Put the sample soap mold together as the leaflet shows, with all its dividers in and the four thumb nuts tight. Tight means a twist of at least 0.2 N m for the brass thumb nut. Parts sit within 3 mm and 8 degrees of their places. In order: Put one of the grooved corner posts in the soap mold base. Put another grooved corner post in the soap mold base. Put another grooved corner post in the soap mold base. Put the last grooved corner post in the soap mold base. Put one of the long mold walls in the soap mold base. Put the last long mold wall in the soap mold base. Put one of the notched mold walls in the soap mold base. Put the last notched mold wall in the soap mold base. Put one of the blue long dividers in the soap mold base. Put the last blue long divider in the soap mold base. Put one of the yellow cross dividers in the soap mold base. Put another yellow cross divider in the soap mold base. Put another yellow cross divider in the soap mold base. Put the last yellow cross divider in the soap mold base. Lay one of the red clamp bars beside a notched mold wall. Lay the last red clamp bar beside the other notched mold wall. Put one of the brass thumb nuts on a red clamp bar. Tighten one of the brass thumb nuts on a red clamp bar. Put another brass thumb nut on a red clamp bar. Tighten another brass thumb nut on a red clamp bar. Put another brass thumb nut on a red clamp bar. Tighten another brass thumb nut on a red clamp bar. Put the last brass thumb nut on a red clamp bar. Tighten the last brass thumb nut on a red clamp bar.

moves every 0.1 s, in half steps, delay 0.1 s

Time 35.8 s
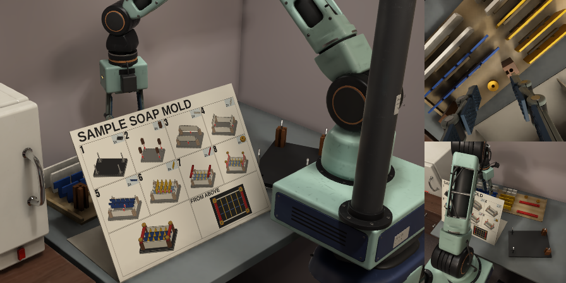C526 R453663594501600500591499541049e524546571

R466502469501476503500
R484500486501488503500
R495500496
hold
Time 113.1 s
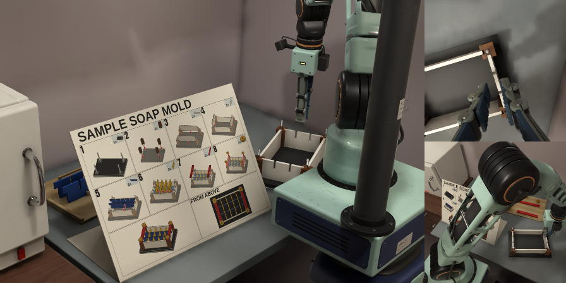C526 R563666644501600503543497590019e575537578

R396500500500538500500
R380500497500546500500
R374500492499548502500
R373500489499548502500
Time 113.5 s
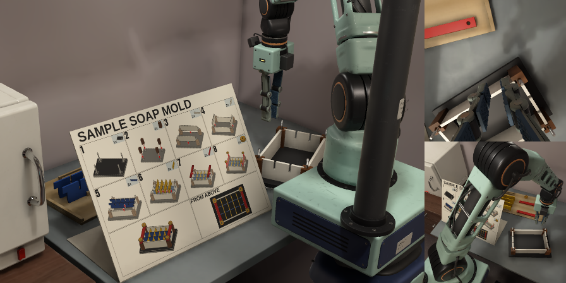C526 R540666643501600502568498574019e563538579

R373500483500548500500
R374502476500548500500
R374500472499548502500
R377500466499548502500
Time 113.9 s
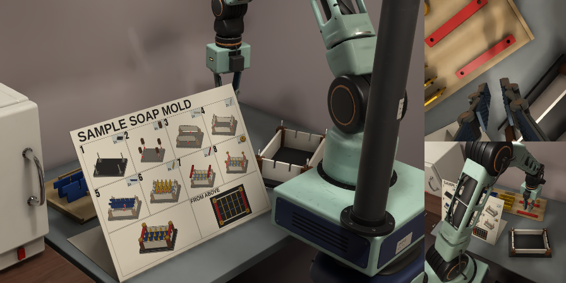C526 R511666639502600501590498544019e547541578

R380500464502548501500
R381502457502548501500
R383500452501548503500
R384500446499548502500
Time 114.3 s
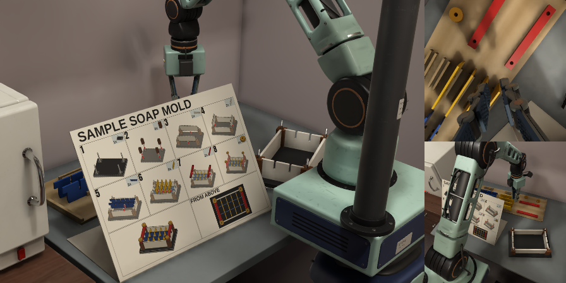C526 R485666630501600501600499509019e531546574

R388500443500548500500
R388500438502548501500
R390502433501548503500
R394502428501548503500
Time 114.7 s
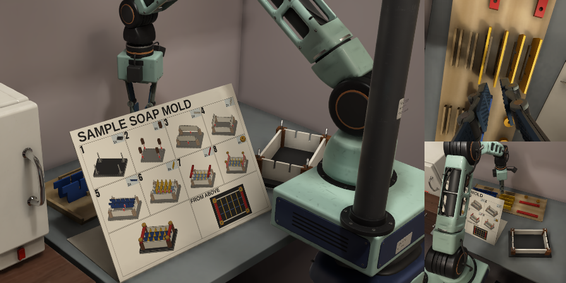C526 R460666616501600500596499472019e517551566

R401514429502546501500
R404534426501546503500
R425544438499538502500
R448538456499526502500
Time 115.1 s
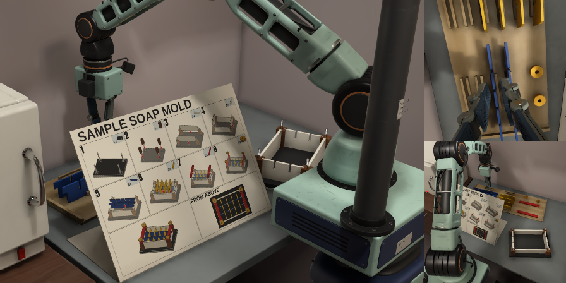C526 R438671600500600500581500441019e504559557

R472526476501514503500
hold
hold
hold
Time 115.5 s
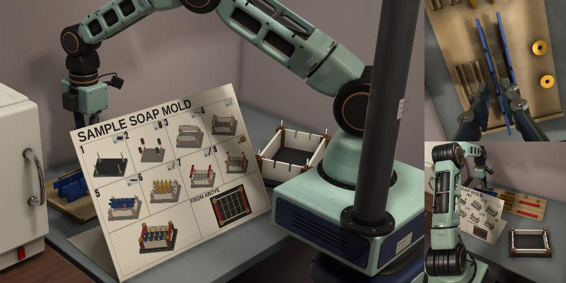C526 R433675595500600500575500433019e499565553

hold
R500508500
R499518502
R499534502
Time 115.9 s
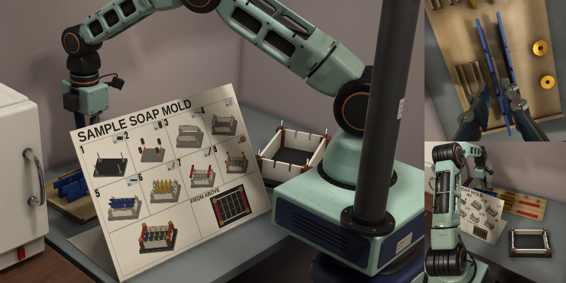C526 R433676595499600500575501434019e499565553

R500540500
R500534500
R500522500
R500510500500500500500
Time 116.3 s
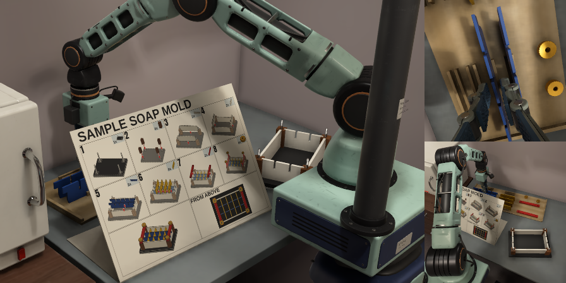C526 R433684595500600500575501434019e497569555

hold
hold
R500500500500500500481
hold
hold
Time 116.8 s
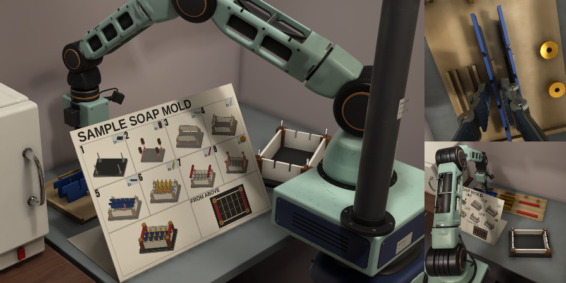C526 R433685595500600500575500434017e497570555

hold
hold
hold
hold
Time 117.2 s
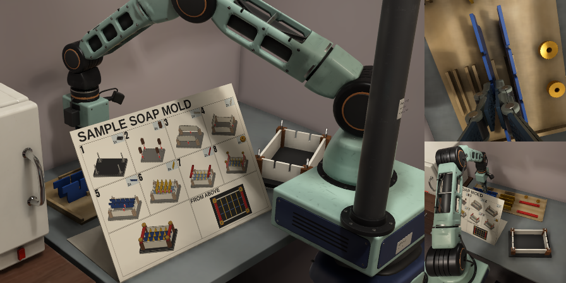C526 R433685595500600500575500434003e497570555

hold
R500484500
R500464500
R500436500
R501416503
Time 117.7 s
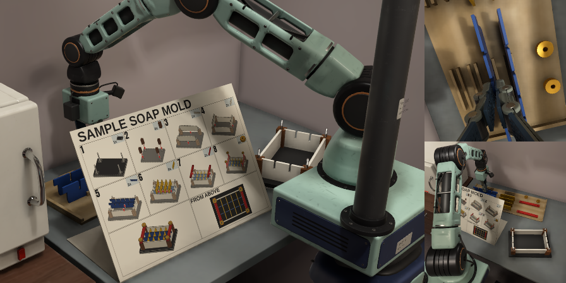C526 R433679595500600500575501434005e498568554

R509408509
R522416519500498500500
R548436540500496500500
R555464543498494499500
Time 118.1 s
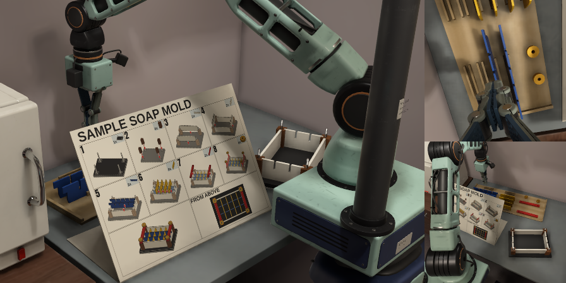C526 R436660599499600501576502435000e504558553

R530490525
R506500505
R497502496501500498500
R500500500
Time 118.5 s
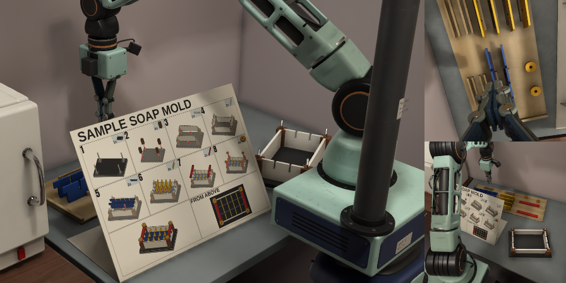C526 R442658603499600500577501436000e508554555

hold
R497508496500500500518
R486530487
R473554477500502500500
